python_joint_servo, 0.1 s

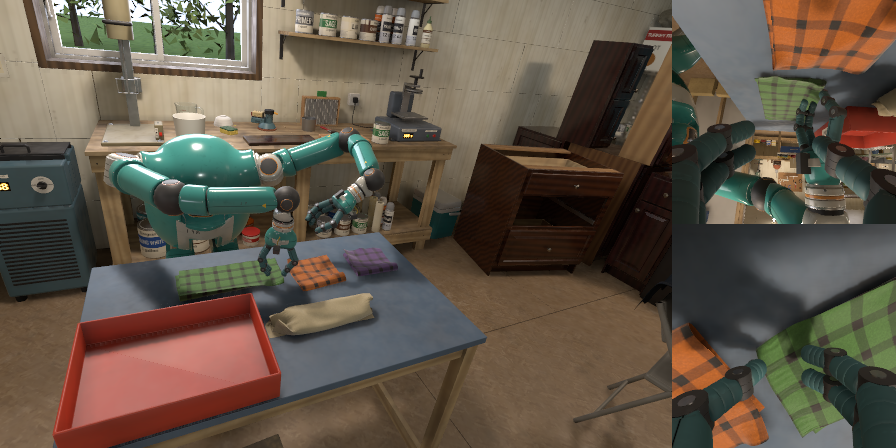R joints 130 9 -73 56 94 -98 -172, 496 158 42, -3 -8 -100, -40 -91 8, 29, tips 0 -24 146, 12 23 147, -12 23 147. L joints 69 118 -44 105 -14 71 1, 429 299 147, 1 -81 -59, 100 2 0, 49, tips 0 34 146, 12 -33 147, -12 -32 147. Torso joints 321. Base. Camera 1376 -113 689, -79 40 -46, 40 91 11
right.servo_j([2.269, 0.164, -1.280, 0.971, 1.641, -1.718, -3.002])
right.gripper.move(0.029)
right.move_thumb(0.000, -0.024, 0.146)
right.move_index(0.012, 0.023, 0.147)
right.move_middle(-0.012, 0.023, 0.147)
left.servo_j([1.212, 2.054, -0.768, 1.839, -0.244, 1.244, 0.017])
left.gripper.move(0.049)
left.move_thumb(0.000, 0.034, 0.146)
left.move_index(0.012, -0.033, 0.147)
left.move_middle(-0.012, -0.032, 0.147)
torso.move(0.321)
base.move(0.000, 0.000, 0.000)

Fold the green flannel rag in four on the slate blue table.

right.servo_j([2.287, 0.168, -1.264, 0.962, 1.649, -1.739, -2.982])
right.gripper.move(0.034)
right.move_thumb(0.000, -0.026, 0.146)
right.move_index(0.012, 0.025, 0.147)
right.move_middle(-0.012, 0.025, 0.147)
left.servo_j([1.212, 2.053, -0.768, 1.838, -0.244, 1.244, 0.018])
left.gripper.move(0.050)
left.move_middle(-0.012, -0.033, 0.147)
